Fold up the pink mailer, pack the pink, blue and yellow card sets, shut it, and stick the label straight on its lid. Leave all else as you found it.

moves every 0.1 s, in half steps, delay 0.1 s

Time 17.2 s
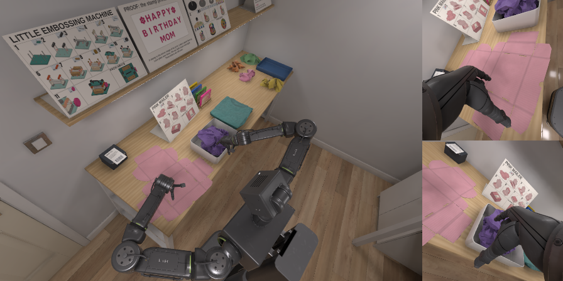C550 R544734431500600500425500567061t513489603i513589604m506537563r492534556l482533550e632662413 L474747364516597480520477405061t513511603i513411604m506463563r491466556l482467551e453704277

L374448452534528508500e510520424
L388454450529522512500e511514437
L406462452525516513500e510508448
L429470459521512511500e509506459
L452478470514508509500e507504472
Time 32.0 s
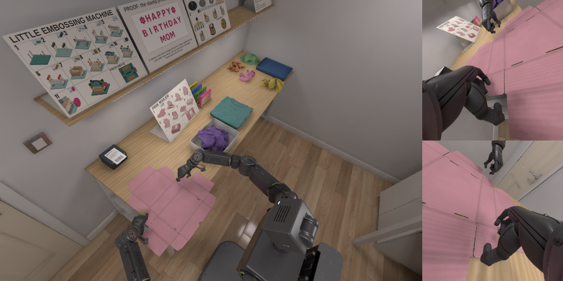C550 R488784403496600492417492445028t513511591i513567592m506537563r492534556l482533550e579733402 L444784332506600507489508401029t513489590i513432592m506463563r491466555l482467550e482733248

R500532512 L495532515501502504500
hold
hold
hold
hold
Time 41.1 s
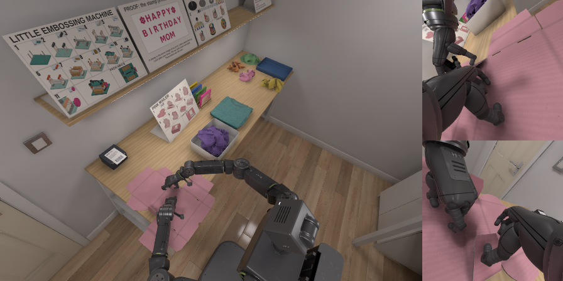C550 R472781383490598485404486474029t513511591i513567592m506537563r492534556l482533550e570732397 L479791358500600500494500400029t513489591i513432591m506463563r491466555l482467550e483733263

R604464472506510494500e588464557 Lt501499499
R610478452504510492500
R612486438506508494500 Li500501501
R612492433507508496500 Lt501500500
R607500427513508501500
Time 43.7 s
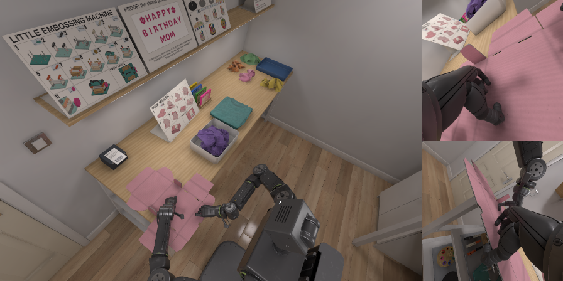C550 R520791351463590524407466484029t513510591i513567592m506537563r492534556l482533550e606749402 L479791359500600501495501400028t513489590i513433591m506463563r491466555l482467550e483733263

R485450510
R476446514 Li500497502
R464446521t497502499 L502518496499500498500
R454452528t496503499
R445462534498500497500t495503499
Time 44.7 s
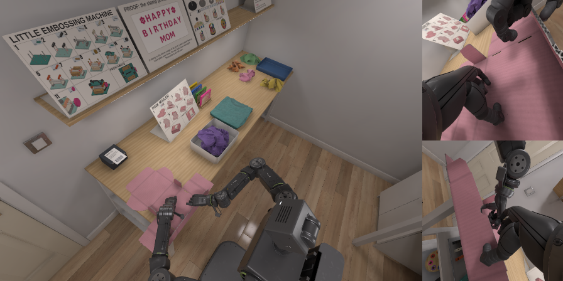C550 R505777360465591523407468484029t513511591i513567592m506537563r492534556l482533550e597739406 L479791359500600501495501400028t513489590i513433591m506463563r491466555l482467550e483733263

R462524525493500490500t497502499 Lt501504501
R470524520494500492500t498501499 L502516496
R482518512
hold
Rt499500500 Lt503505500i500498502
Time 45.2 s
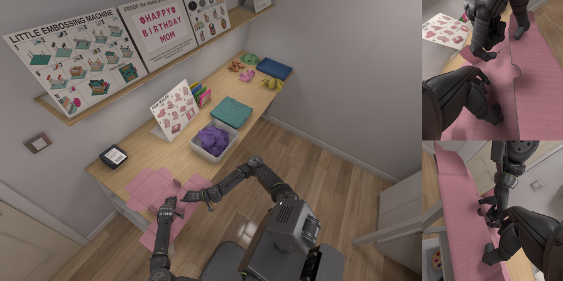C550 R498780365471594519405473486027t511512590i513567592m506537563r492534556l482533550e592736406 L479791359500600500495500400028t511488591i513431591m506463563r491466555l482467550e483733263

Lt504505500i500499502
R492512506500498500500t500499500
Lt503503500i500500501
Rt501500500 Lt502498500i500503500m500500499r500500499
Lt502495499i501506499m500500497r500500497l500500498
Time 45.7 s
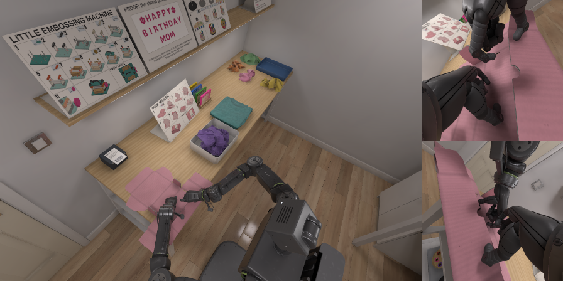C550 R498780365472594519404474486028t512511590i513567592m506537563r492534556l482533550e591736406 L479791359500600501495501400029t511488591i513431591m506463563r491466555l482467550e483733263

hold
Lt502497500m500500497l500500498
Rt501500500 Li500501501m500500497r500500498l501500498
Lt502500501i500499501
Lt502501501r500499499l500499499
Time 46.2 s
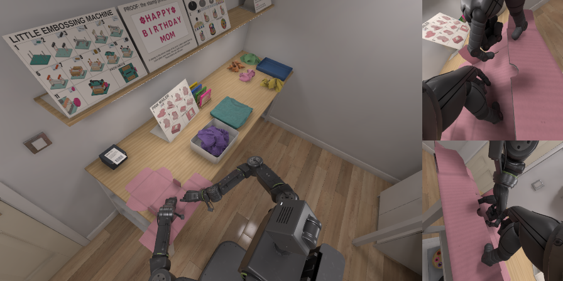C550 R498780365472594519404474485028t512511590i513567592m506537563r492534556l482533550e591736406 L479791358500600500495500400024t511486590i514436590m506463559r491467552l482467547e483733263

Li500498501
Rt501500500 Lt502502500m500500501r500499501l500500501
Lm500500502
Lr500500502l500501502
Rt502500501 Li499497501m500500502
hold
Lt502502501r500500501
Lm500500501l501500501
hold
Rt501499500
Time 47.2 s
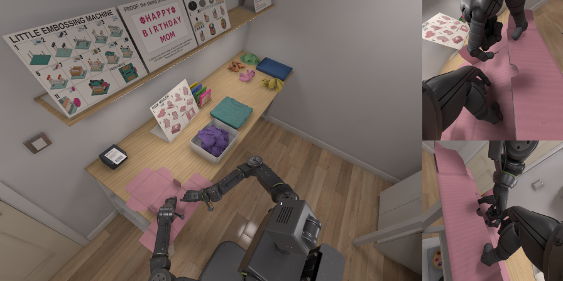C550 R498780365472594519404474485028t513511591i513567592m506537563r492534556l482533550e591736406 L479791358500600500495500400025t511486590i513435590m506463560r492466554l482467548e483733263

hold
hold
hold
hold
Lr500500501
hold
Rt501500500
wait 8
Rt502500501
hold
hold
Re504516495
R494514502t501500501e511534488
Re517550479
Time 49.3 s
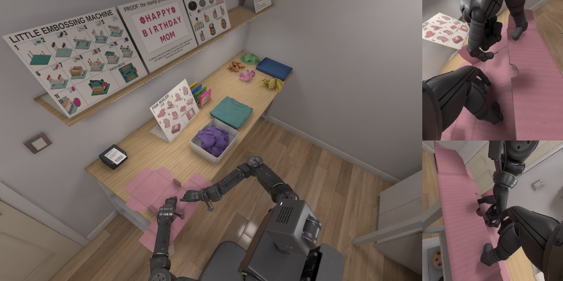C550 R498780365472594519404474485028t513511591i513567592m506537563r492534556l482533550e591736406 L479791358500600500495500400025t511486590i513435590m506463561r492466555l482467549e483733263

Re520560472
Rt501500500e518550476
hold
R495514503t501500500
hold
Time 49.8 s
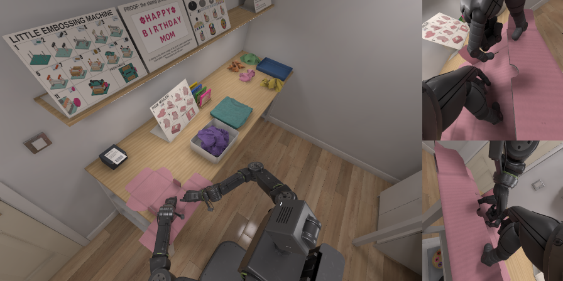C550 R498780365472594519404475485028t513511591i513567592m506537563r492534556l482533550e594745402 L479791358500600500495500400025t511487590i513435590m506463561r492466555l482467549e483733263

hold
hold
hold
hold
Rt501500500
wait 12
Rt502500500
hold
hold
hold
hold
hold
hold
R500512500497500499500
R528498496494500494500
R560486494490500485500t501499500
R587486505487500480500
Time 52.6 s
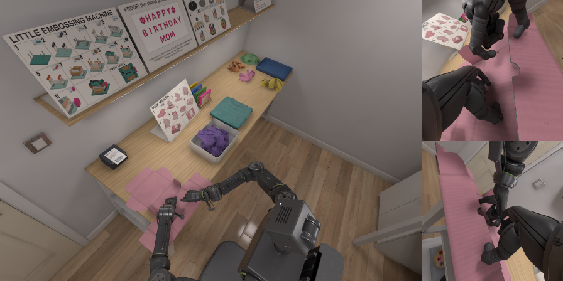C550 R500780365474595518404476486028t514512590i513567592m506537563r492534556l482533550e595745403 L479791358500600500495500400025t512487590i513434590m506463561r492466555l482467549e483733263

R598494522484500479500
R589506540483500485500
R574514550480498492500t499500500
R560518554479498497500
R551518552479498502500
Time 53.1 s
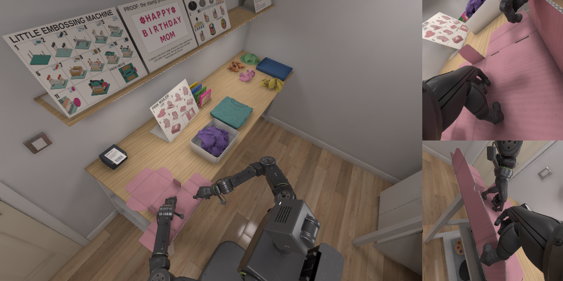C550 R518780371484599506402485487029t514511591i513567592m506537563r492534556l482533550e611737408 L479791358500600500495500400025t512487590i513434590m506463561r492466555l482467549e483733263

R534512537
hold
hold
hold
hold
hold
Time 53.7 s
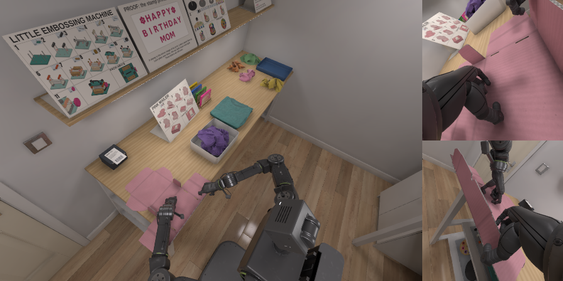C550 R524781376483599499402483488029t513511591i513567592m506537563r492534556l482533550e622732410 L479791358500600500495500400026t512487590i513434590m506463561r492466555l482467549e483733263

hold
R499502498
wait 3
R479504519500494500500
R457510536500486500500
R434510538500480500500
R426508525500476500500
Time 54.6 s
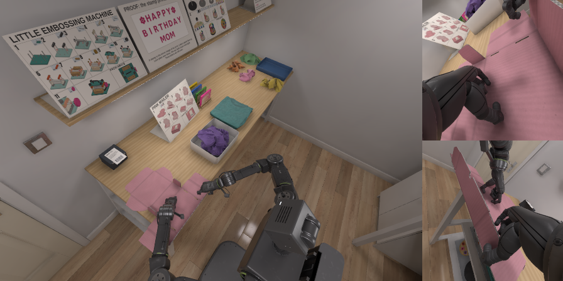C550 R522782378483599498402483486029t513511591i513567592m506537563r492534556l482533550e619732410 L479791358500600500495500400026t512487590i513434590m506463561r492466555l482467549e483733263

R423506503500474500500
R424506486500474500500e418502496
R432506470500474500500t499501500
R441506458501474502500
R455504446501470502500
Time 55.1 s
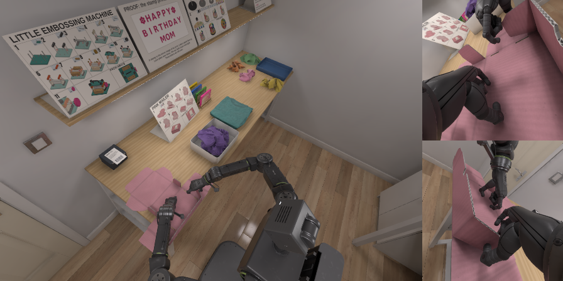C550 R505784379485599494407484467029t513511591i513567592m506537563r492534556l482533550e603733410 L479791358500600500495500400026t512487590i513434590m506463561r492466555l482467549e483733263

R468504437498466501500
R481502431498464501500
R493502431500464500500
R504502437500468500500
R511502445500472500500
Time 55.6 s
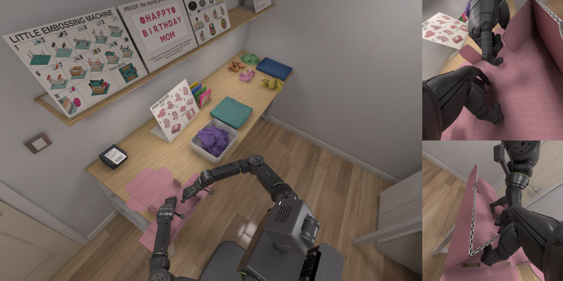C550 R498785366486599491418483445028t512511591i513567592m506537563r492534556l482533550e592735407 L479791358500600500495500400026t512487590i513434590m506463561r492466555l482467549e483733263

R519502452500474500500
R521502460500478500500
R516502473500486500500
hold
hold
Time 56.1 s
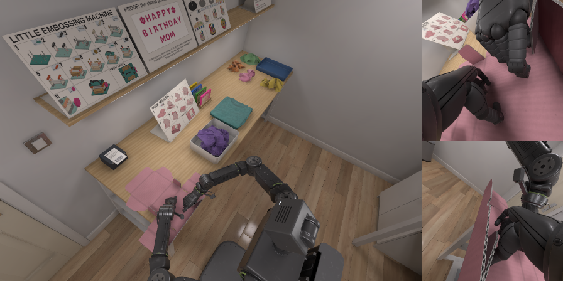C550 R501785356488599489430483431028t512511591i513567592m506537563r492534556l482533550e590736405 L479791358500600500495500400026t512487590i513434590m506463561r492466555l482467549e483733263

hold
hold
hold
Rt501500500
Rt501499499
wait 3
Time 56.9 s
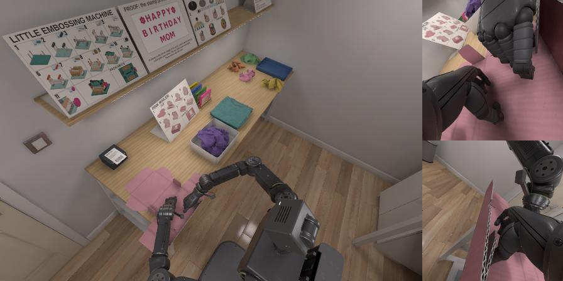C550 R502785355488599489430483430028t513511590i513567592m506537563r492534556l482533550e590736405 L479791358500600500495500400026t512487590i513434590m506463561r492466555l482467549e483733263

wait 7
Rt500499500
hold
hold
hold
hold
hold
hold
R489496527500514500500
R480490554500528500500
R480478575500538500500e519480514
R489466577500542500500e527472518
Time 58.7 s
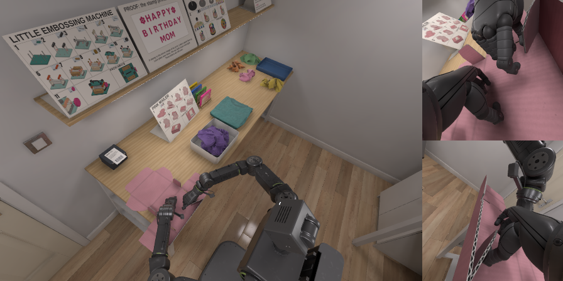C550 R500784361487599490424483437029t513511591i513567592m506537563r492534556l482533550e590736406 L479791358500600500495500400026t512487590i513434590m506463561r492466555l482467549e483733263

R501442567498538501500e532464522
R513424549500532500500
R532430512507528500500
R551450476514528503500
R567474442519530504500
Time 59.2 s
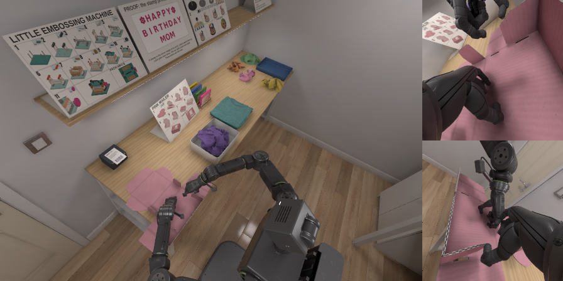C550 R502772371485599495410484459029t513511591i513567592m506537563r492534556l482533550e597728410 L479791358500600500495500400026t512487590i513434590m506463561r492466555l482467549e483733263

R571492427522532505500
R553516431517532503500
R525538447509528503500
R498542472501520502500
R483534492500512500500
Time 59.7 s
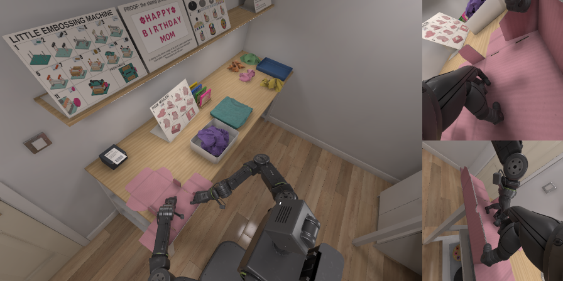C550 R513774359482598511404485478029t513511591i513567592m506537563r492534556l482533550e601734409 L479791358500600500495500400026t512487590i513434590m506463561r492466555l482467549e483733263

R476520507
R474508512
R481502510t500501500
hold
hold
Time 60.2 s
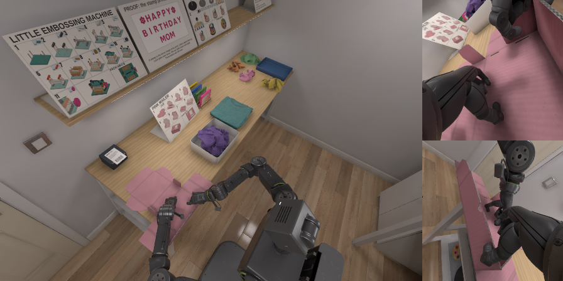C550 R509777360483598511403485481029t513511591i513567592m506537563r492534556l482533550e597737407 L479791358500600500495500400026t512487590i513434590m506463561r492466555l482467549e483733263

R498500501
Rt499500500
hold
hold
R506470501
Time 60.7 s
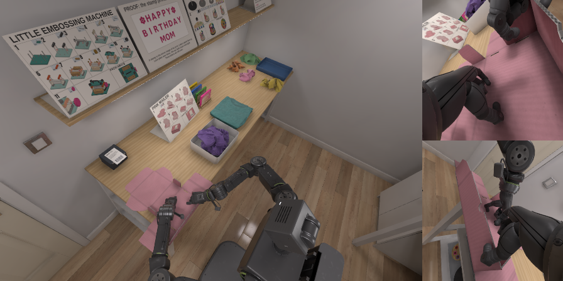C550 R508777360483598511403485481029t513511591i513567592m506537563r492534556l482533550e597737407 L479791358500600500495500400026t512487590i513434590m506463561r492466555l482467549e483733263

R514442507498498501500
R526438536490494499500
R537456567481490496500
R548476595472484494500
R554488608467482493500
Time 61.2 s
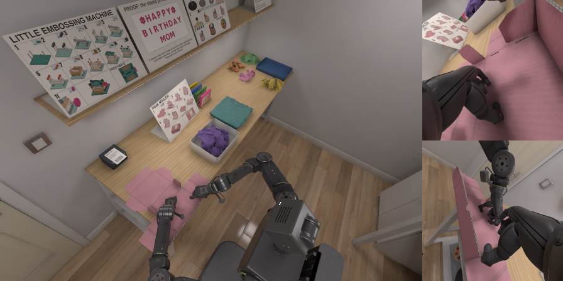C550 R513768367484599504404485478029t513511591i513567592m506537563r492534556l482533550e603731410 L479791358500600500495500400026t512487590i513434590m506463561r492466555l482467549e483733263

R556498614465482497500
R553508613464482500500
R550528608467484508500
R547546601470484513500
R544564588475486517500
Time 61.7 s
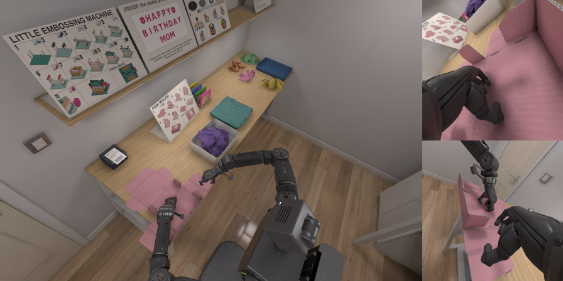C550 R524769387486597480407481470029t512511591i513567592m506537563r492534556l482533550e624721413 L479791358500600500495500400026t512487590i513434590m506463561r492466555l482467549e483733263

R538570573478488517500
R525572546484494515500
R513568523488498510500e493536490
R504546507
R501524502
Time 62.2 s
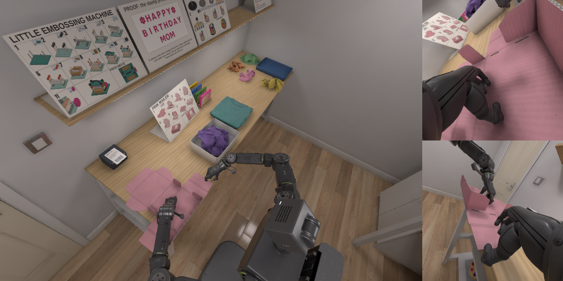C550 R531784401477590463412465467029t512511591i513567592m506537563r492534556l482533550e628729410 L479791358500600500495500400026t512487590i513434590m506463561r492466555l482467549e483733263

hold
hold
R499500498
hold
hold
R499498498
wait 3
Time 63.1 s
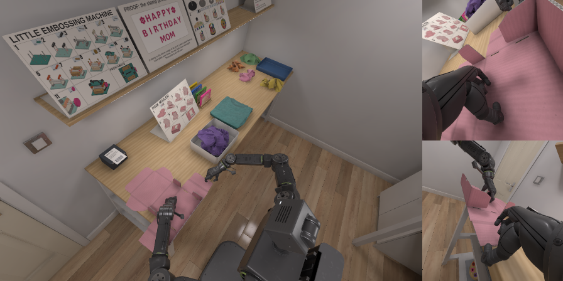C550 R531786401477590463412465468029t512511591i513567592m506537563r492534556l482533550e627730410 L479791358500600500495500400026t512487590i513434590m506463561r492466555l482467549e483733263

R497518499
R496534498
R490540492
R485530488
R479518483
R477506479
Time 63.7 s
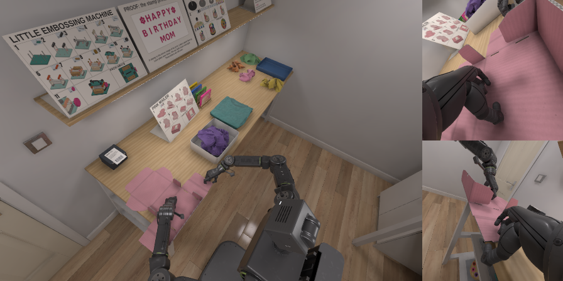C550 R530791400477590463412464468029t512511591i513567592m506537563r492534556l482533550e625733409 L479791358500600500495500400026t512487590i513434590m506463561r492466555l482467549e483733263

R482490483
R486474490
R491458497
R488444496
R483430489502500499500t501500500
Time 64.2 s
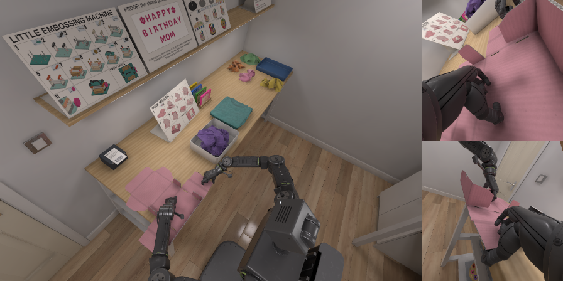C550 R526788397477590463412465468029t512511591i513567592m506537563r492534556l482533550e623733409 L479791358500600500495500400026t512487590i513434590m506463561r492466555l482467549e483733263

R475420483503498498500e493462514
R465416473505498497500e484460515
R457414464
R449420452505500497500t500501499
R444426441
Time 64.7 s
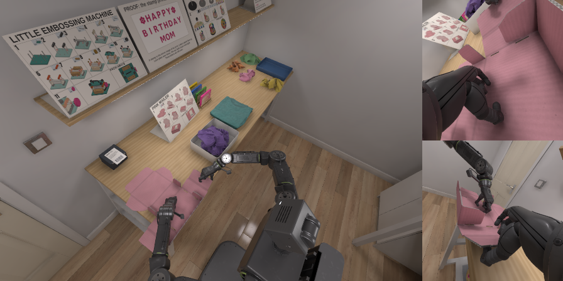C550 R520772393479591465412467466029t513510591i513567592m506537563r492534556l482533550e621726412 L479791358500600500495500400026t512487590i513434590m506463561r492466555l482467549e483733263

R438438431506500498500
R434450426
R433466420503500498500t499500500e425486502
R438480424503500498500
R464486467508500494500
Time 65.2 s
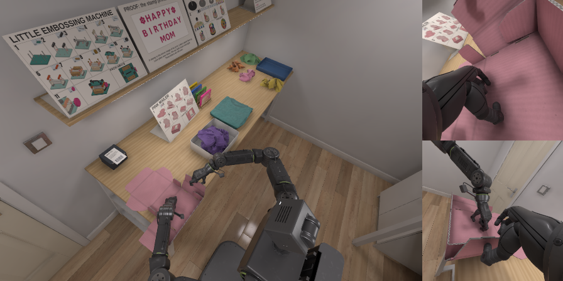C550 R509760381480593468411469465028t513511590i513567592m506537563r492534556l482533550e608722413 L479791358500600500495500400026t512487590i513434590m506463561r492466555l482467549e483733263

R492484513516500492500
R508468541521502488500
R505458540523502487500
R500464526517500489500
hold
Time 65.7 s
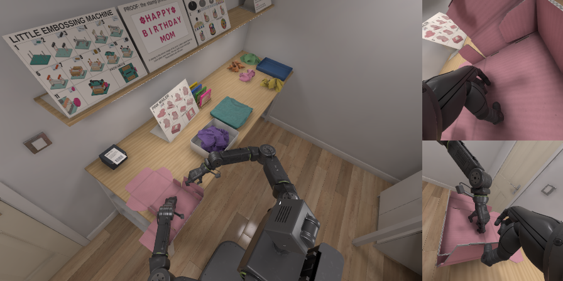C550 R504754379487597479410479463028t512511590i513567592m506537563r492534556l482533550e602717414 L479791358500600500495500400026t512487590i513434590m506463561r492466555l482467549e483733263

R499494503503500498500
hold
hold
hold
Rt501499503i500503504m499500503
Rt503493510i500510511m499501517r500497509l501498505
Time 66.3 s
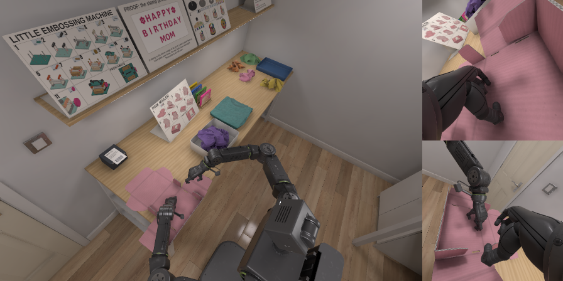C550 R504752381489598483409483462028t512511590i513567592m506537563r492534556l482533550e601715414 L479791358500600500495500400026t512487590i513434590m506463561r492466555l482467549e483733263

Rt500486513i502517512m498518535r498509533l501500521
Rt498482509i503514508m498546537r497535545l498520538
Rt499487503i504510502m499545523r497557533l493550532
Rt500494500m500530506r499547512l494552513
Rt500497499m500515499r501523499l497531497
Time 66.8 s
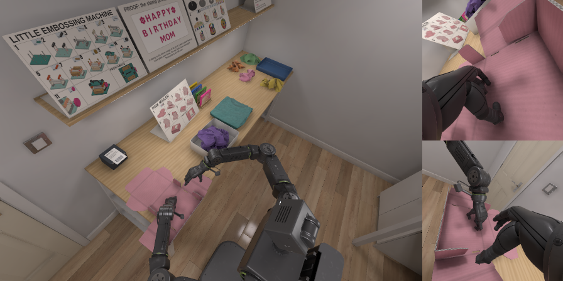C550 R504752381489598483409483462076t513493604i516588605m503574606r489565603l480553591e601715414 L479791358500600500495500400026t512487590i513434590m506463561r492466555l482467549e483733263

Rr501508498l500513494
Rm500505500
hold
hold
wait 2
R496502486511494498500t500511502i500495501m500494500r500494500l500496502 L484476487
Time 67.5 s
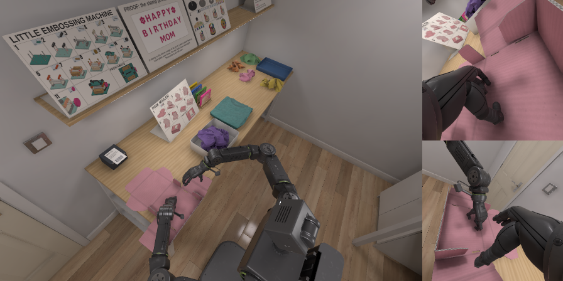C550 R504752381489598483409483462081t512490603i517587605m503590605r490590602l477588586e601715414 L479791358500600500495500400026t512487590i513434590m506463561r492466555l482467549e483733263

R488506472518490495500t500516502i500489501m500488500r500488500l500492504 L467440476500498500500t501498500i500502501
R484510458524488493500t500515501i500490500m500488500r500488500l500492504 L446408469t501491499i501509499m500500499r500500499l500500499
R481518450523490492500t500510500i501494499m500488500r500488500 L437400467502504499500t501485497i502515496m500500497r500500498l500500498
R475536444519492492500t500502499i501493499m500489500r500494500l500493503 L421412468502516499500t500501501i500501501m500500502r500500501l500500501
R466556441512496492500t500504500i500497500m500495500r500495500l500491502 L406428473500526500500t500503501i499499502
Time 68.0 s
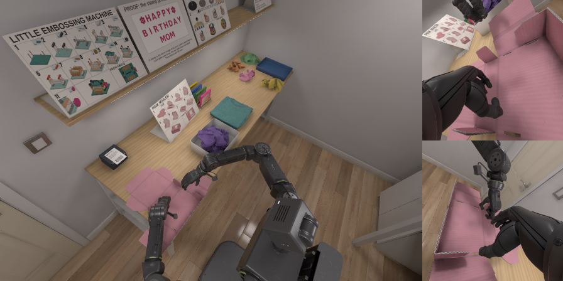C550 R501755375494600495411493454055t513507605i518575606m503574605r490574602l477579590e595714413 L469777353500600500494500400011t514477589i515444589m506463559r492466554l482467548e480727258

R460570440507498493500i500496500m500496500r500496500e427520474 L396442480500532500500t500503501i499497502
R461574442504500492500i500499500m500499500 L398452483500534500500t501498499i501505499m500500499r500500499l500500499
R471574452t500509499i500496499m500498499 L424468486500534500500t500499500i500502500m499500500r500501500l500500501
R480574463t500499500i500500499m500499500 L455488489501534502500t500498500i500502500l500500501
R487576473t500498500i500499500 L482506495501532502500t501492498i501506498m500500499r500500499l500500499
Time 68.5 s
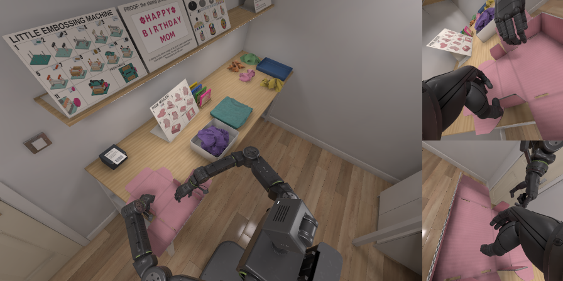C550 R493768364500600500412500453045t513512605i518570605m503569605r490570602l477571592e581718408 L450767350501600500473500404014t514480590i514444591m505463562r492466555l482467550e480722265

R492572481 L496514498499530503500t500499500i500501500m501500500r500499500l500500499
R495550489500500500500 L502512499498520501500t500500501i499498501m500500501
R498526494 Lm500500501r500500501l500500501
L503500498500504500500i500498501
hold
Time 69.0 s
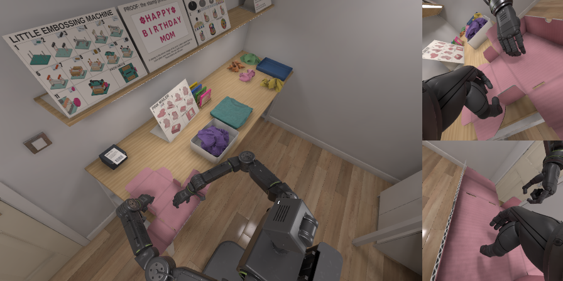C550 R491781360501600500412500453046t512510605i518569605m503569605r490570602l477571592e577725404 L447768349500600500455500411011t514477591i514443592m505464562r492466555l482467550e481721273

hold
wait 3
R504498499
hold
R504498499
hold
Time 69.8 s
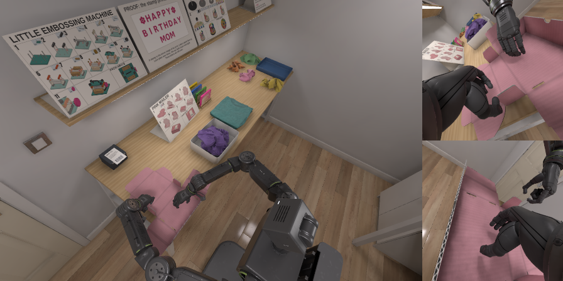C550 R491781360500600500412500453046t512510605i518569605m503569605r490570602l477571592e577725405 L447768349500600500455500411012t514477591i515443592m505464562r492466556l482467550e482721273

hold
R501512497 L503522498503500508500
R499526496 L503544498506500513500e501520483
R499536496 L503552498507500514500
R502536496 L502542499505500511500
R502534496501500502500 L502528499
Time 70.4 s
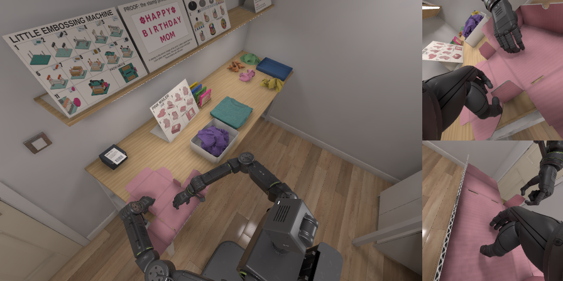C550 R491785360500600500412500453046t512510605i518569605m503569605r490570602l477571592e577727404 L447774349495600502455500411012t514478591i515443592m505464562r492466556l482467550e481724270

R502530499 L503518498
R504528499 L503510498501500502500
hold
R503528501m500502500 Lm500500502
Rt501501500i500501500 L500508500t500495500i500505500
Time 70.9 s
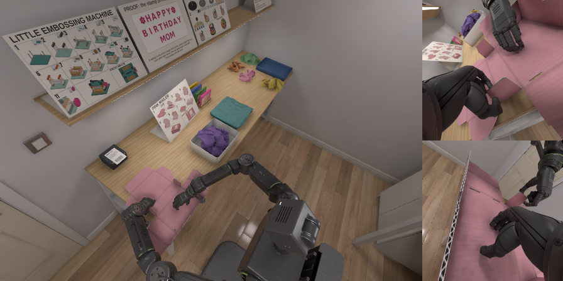C550 R491787359499600500412500453046t512509604i518568605m503567605r490570602l477571592e576728403 L447777349492600504455500411012t514478591i515443592m505464560r492466556l482467550e482726270

hold
Ri500502501m501502501 Li501505500
Rt501502501 Li501506500
Rm500503501
Rt501503501i500503501m500503501 Lt500499500i500506500
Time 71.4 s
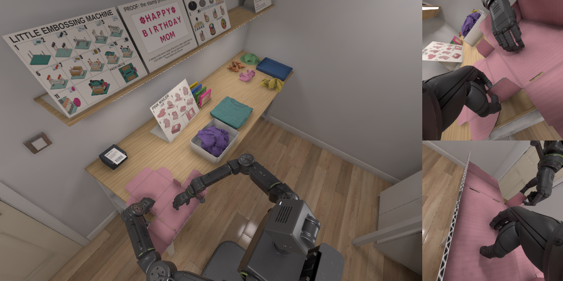C550 R491787359499600500412499453046t512509604i518567605m504568605r490570602l477571592e576728403 L447778349492600504455500411003t514472591i515450592m505464560r492466556l482467550e482726270

Lt500498500i500505500
Lt501497500i501505499
Lt500496500i500500499
Ri500503500 Lt500496500
Ri500504500 Lt500495499
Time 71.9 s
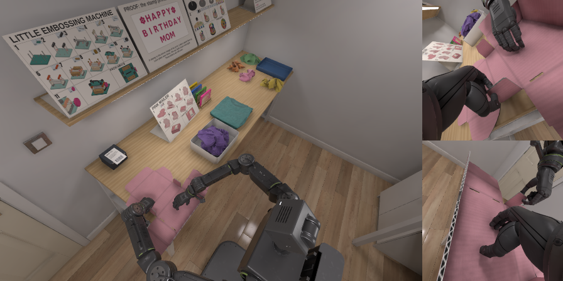C550 R491787359499600500412499453046t512509604i518568606m504568605r490570602l477571592e576728403 L447778349492600504455500411000t514469591i516454592m505464560r492466556l482467550e482726270

Rt501503501 Lt500495500
Lt501498498i501503498
Ri499504500 Lt501493495i502509495m500499500r500500498l501500498
Rt501503500 Lt502487491i503514491m500500498
Lt503486490i503515489m500500498r500500497
L510500493t503485490i503515489m500500498l501500498
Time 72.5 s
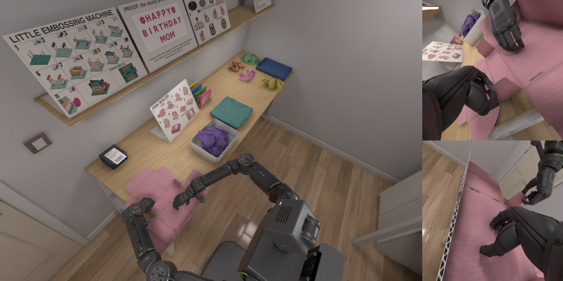C550 R491787359500600501412500453046t512510605i518568605m504569605r490570602l477571592e576728403 L447778349492600504455500411000t514466590i516454591m505463559r492466554l482467549e482726270

L527490482m500500498r500500498
L546484472m500500498r500500498l500500498
Rt501504500i500505500m499503501 L560486463m500500498r500500498l500500498
L566496461500500500500
Ri500505501 L568508462501498502500m500500498r500500498l500500498
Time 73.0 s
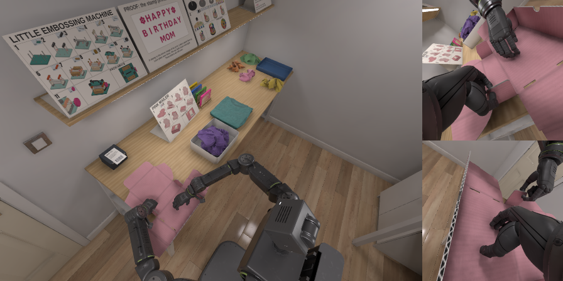C550 R491787359500600500412500453046t512509604i518568605m504569605r490570602l477571592e576728403 L452775347491599504455500411000t513466590i516454592m505463556r492466551l483467546e480726260

L566524466502492506500e500506428
Rm500502502 L562536471504486509500
Rt502504501 L551538479504486509500m500499499r500499498l500499499
L530528487503490505500
L512516497
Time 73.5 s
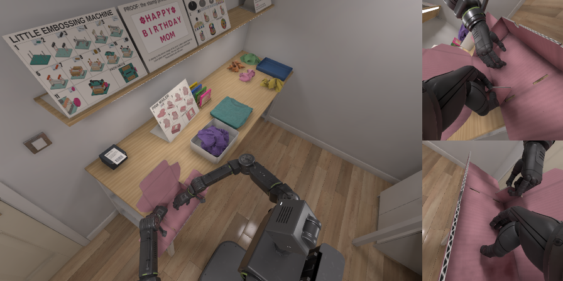C550 R491787359499600500412499453046t512510604i517568606m503569605r490570602l477571592e576728403 L465777340485599506460499408000t514466589i516454591m505463554r492466549l482467544e480727245

Ri500505500
Lt504485491r499499499l500499499
hold
L503510498499498498500
Rt502504500 L511516495499494498500
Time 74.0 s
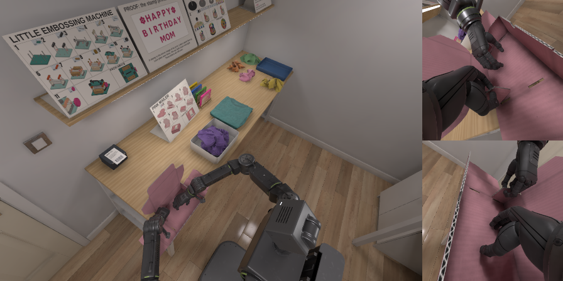C550 R491787359499600500412499453046t512510605i518568606m503569606r490570602l477571592e576728403 L468779339483598507463500407000t514466590i516454592m505462553r491465547l482465543e480728244

R503524501m500502501 L514520496
R503516501 L511520498500496500500
R503506501i500506499 L504516499
R502496499e499490503 L501516497
R502492499i500501499m499501500 L501516497
